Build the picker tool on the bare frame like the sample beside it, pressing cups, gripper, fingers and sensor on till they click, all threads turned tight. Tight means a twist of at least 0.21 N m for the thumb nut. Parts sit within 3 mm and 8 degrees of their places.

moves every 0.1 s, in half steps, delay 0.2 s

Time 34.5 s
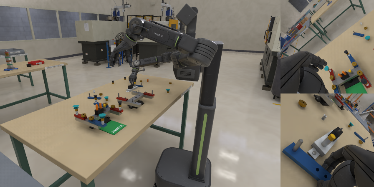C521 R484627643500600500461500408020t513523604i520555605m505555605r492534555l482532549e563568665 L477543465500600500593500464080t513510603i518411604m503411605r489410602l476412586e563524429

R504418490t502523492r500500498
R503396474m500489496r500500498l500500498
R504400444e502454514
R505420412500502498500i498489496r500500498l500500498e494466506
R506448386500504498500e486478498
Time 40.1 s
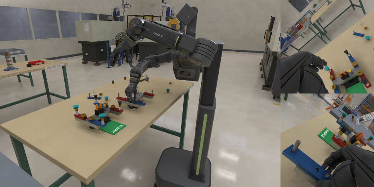C521 R488612512508600495447500415020t513522605i520555605m505555604r491535547l482535542e523565604 L477543465500600500593500464080t513510603i518411604m503411605r489410602l476412586e563524429

R504470500t500494499i500506500m500506500r500500501l500500501
R504446502t500489500i500511500m500511501r500499505l500499503
R504416502t500490500i500511500m500510501r500499504l501498505e488452504
R502396502m500507500r501498504l500499503
R504400500r500499504l501498503
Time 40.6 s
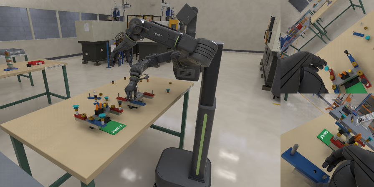C521 R488608512508600495447500415034t512515604i519563605m505562605r491535548l481535544e523563604 L477543465500600500593500464080t513510603i518411604m503411605r489410602l476412586e563524429

R504418500r500500504l501499502e492446500
R504450500l501499502e494460496
R502474502l500500501
Rl500500501
hold
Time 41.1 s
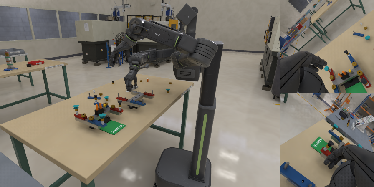C521 R488591511508600495447500415048t512509605i520570605m505569605r492534555l482532549e521552605 L477543465500600500593500464080t513510603i518411604m503411605r489410602l476412586e563524429

Rl500501501
hold
hold
hold
R504500502
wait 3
B500502500
B502506501
B504513503
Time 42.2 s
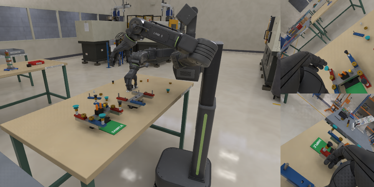C521 R488590512508600495447500415048t512509605i520570605m505569605r492534555l482533550e520551605 L477543465500600500593500464080t513510603i518411604m503411605r489410602l476412586e563524429

B505520505
B507528506
B509534508
B511540509
B512545510
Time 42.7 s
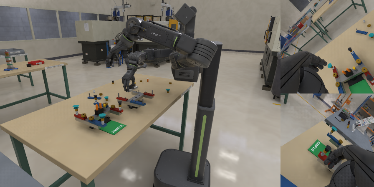C521 R483590504508600495448500415048t512509605i520570605m505569605r492534555l482533550e515551597 L473543457500600500594500465080t513510603i518411604m503411605r489410602l476412586e560524422

B513549511
B513553512
B514556513
B515559513
B516561514
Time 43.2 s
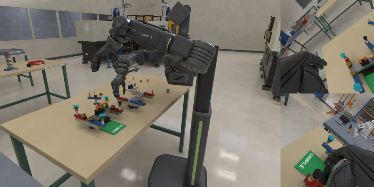C521 R470590479508600495451500413048t512509605i520570605m505569605r492534555l482533550e498551574 L462543432500600500595500468080t513510603i518411604m503411605r489410602l476412586e550524400

B516562514
B516561514
B515560513
B515558513
B514556513
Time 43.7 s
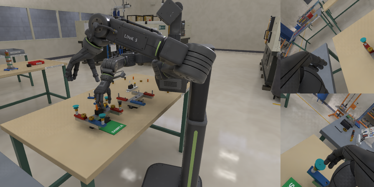C521 R456590449508600496455500411048t512509605i520570605m505569605r492534555l482533550e478551542 L450543402500600500596500473080t513510603i518411604m503411605r489410602l476412586e539524371

B514552512
B512548511
B511543510
B510538508
B509531507
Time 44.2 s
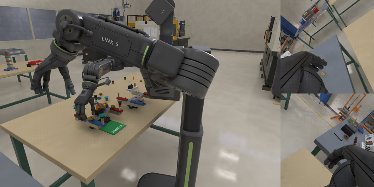C521 R443590415508600496460500408048t512509605i520570605m505569605r492534555l482533550e461551513 L439543367500600500597500478080t513510603i518411604m503411605r489410602l476412586e530524345

B507525506
B505518504
B503511502
hold
hold
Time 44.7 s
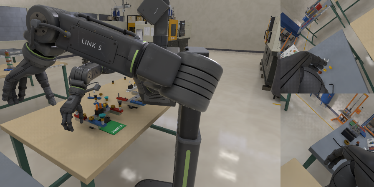C521 R436590399509600497462500407048t512509605i520570605m505569605r492534555l482533550e453551497 L434543351500600500598500480080t513510603i518411604m503411605r489410602l476412586e525524330

hold
hold
hold
hold
hold
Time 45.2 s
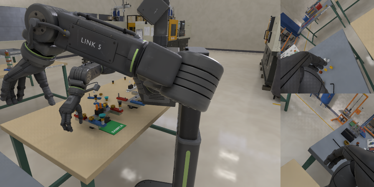C521 R436590398508600496462500407048t512509605i520570605m505569605r492534555l482533550e452551496 L434542351500600500598500480080t513510603i518411604m503411605r489410602l476412586e525524329

hold
R502498508
R499500534
R496500568500498502500
R491500606500496502500
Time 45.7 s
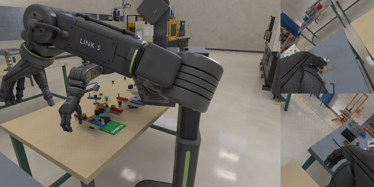C521 R436590398508600496462500407048t512509605i520570605m505569605r492534555l482533550e452551496 L434543350500600500598500480080t513510603i518411604m503411605r489410602l476412586e525524329

R490500630
R488502642500494502500
R489502646e522502627
R489502646502494502500
R489502646502494502500
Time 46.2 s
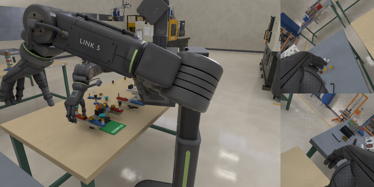C521 R434590418507600496464499407048t512509605i520570605m505569605r492534555l482533550e453553515 L434543350500600500598500480080t513510603i518411604m503411605r489410602l476412586e525524329

R487502648502494502500
R487502648
R487502648502496502500
R489502648502494502500
R487502648502494502500e571494592
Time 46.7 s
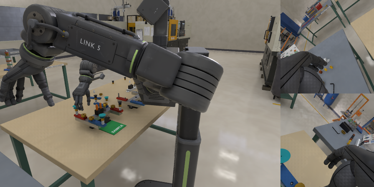C521 R431591448505600497467499405048t512509605i520570605m505569605r492534555l482533550e462554542 L434543350500600500598500480080t513510603i518411604m503411605r489410602l476412586e525524329

R489502648502494502500
R487500648502494502500
R487502646
R487502646502496502500
R487502646502496502500
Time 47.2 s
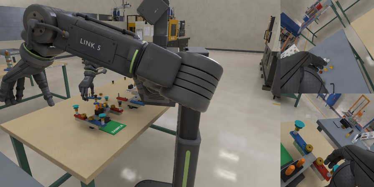C521 R428592479504600498471499404048t512509605i520570605m505569605r492534555l482533550e477554561 L434543350500600500598500480080t513510603i518411604m503411605r489410602l476412586e525524329

R487502648502494502500
R487502648502494502500e551492532
R487502646502494502500e545490527
R487502646e537490521
R487502646502496502500e529478517
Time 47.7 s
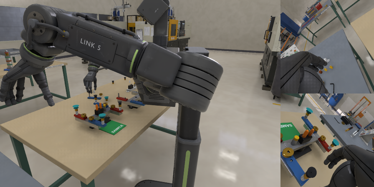C521 R425592509502600498474499403048t512509605i520570605m505569605r492534555l482533550e490554571 L434543350500600500598500480080t513510603i518411604m503411605r489410602l476412586e525524329

R489502646502496502500e518466513
R487502646502494502500e508458508
R487504644e498458502
R488522636502496502500e482470495
R488546622502496502500e474482487
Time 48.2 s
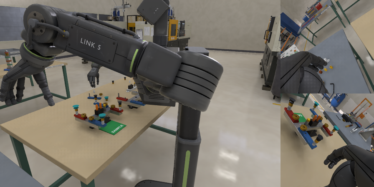C521 R422593540501600499478499402048t512509605i520570605m505569605r492534555l482533550e496549575 L434543350500600500598500480080t513510603i518411604m503411605r489410602l476412586e525524329

R493582588e469506483
R496610552
R499612522
R500594506502500502500
R502558500
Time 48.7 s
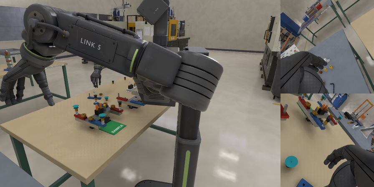C521 R420605563500600499480499402048t512509605i520570605m505569605r492534555l482533550e492547572 L434543350500600500598500480080t513510603i518411604m503411605r489410602l476412586e525524329

hold
hold
R502500500
hold
hold
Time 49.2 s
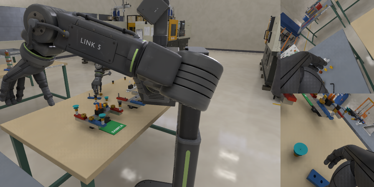C521 R419617563500600500480500402048t512509605i520570605m505569605r492534555l482533550e490553571 L434543350500600500598500480080t513510603i518411604m503411605r489410602l476412586e525524329

R498510494t500505500i500495500m500495500
R496522488500498500500
R494534488t500505500i500495500m500495500
R496538492t500504500i500495500m500495500
R500540496t500504500i500495500m500495500
R502538498t500504500i500495500m500495500
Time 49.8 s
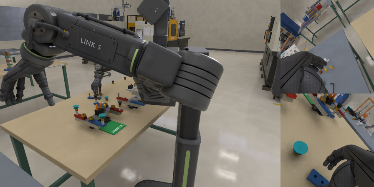C521 R418620562500600500481500402039t512513605i520565605m505565605r492534555l482533550e488555569 L434543350500600500598500480080t513510603i518411604m503411605r489410602l476412586e525524329

R502528498t500504500i500495500m500495500
Rt500504500i500495500m500496500
Rt500505500i500495500m500496500
Rt500505500i500495500m500495500
Rt500502500i500495500
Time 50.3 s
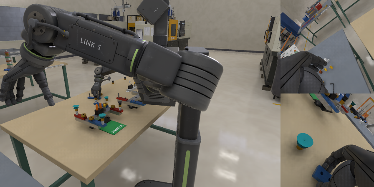C521 R418627562500600500481500402025t513519605i520557605m505557605r492534555l482533550e486558567 L434543350500600500598500480080t513510603i518411604m503411605r489410602l476412586e525524329

Rt500505499i500498499m500499499
Rt501515496i499495498m500496498r500500498l500500498
Rt502524492i499491496m500492496
Rt503524491i499488496m499490495r500500497l501500498
Rt503524492i498487496m499488496l501501498
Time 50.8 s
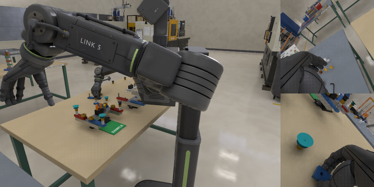C521 R418627562500600500481500402020t512522604i520554605m505555605r492534554l482533549e486558567 L434543350500600500598500480080t513510603i518411604m503411605r489410602l476412586e525524329

Rm499488496r500500498
Rr500500498l500500498
Rm500489495r500500498l500500498
R502498500
Rr500500498l500500498
